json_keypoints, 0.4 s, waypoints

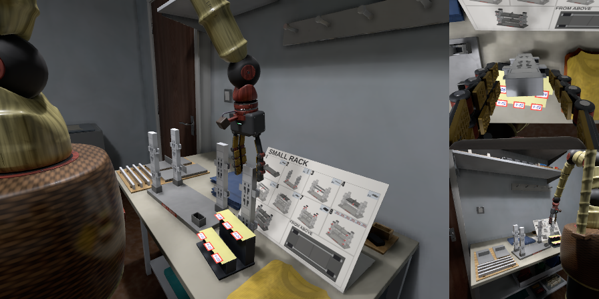R 532 -156 262, 13 0 -99, 6 -100 0, 66. Base. Camera 108 -614 514, 56 78 -29, 81 -58 1
{"arm": {"points": [516.2, -156.6, 381.1, 529.8, -113.1, 262.0, 534.8, -199.4, 262.4]}, "base": [0.0, 0.0, 0.000]}

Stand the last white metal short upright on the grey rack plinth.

{"arm": {"points": [516.4, -157.6, 381.4, 531.5, -131.5, 262.5, 534.5, -181.9, 262.5]}, "base": [-0.2, -0.2, -0.001]}
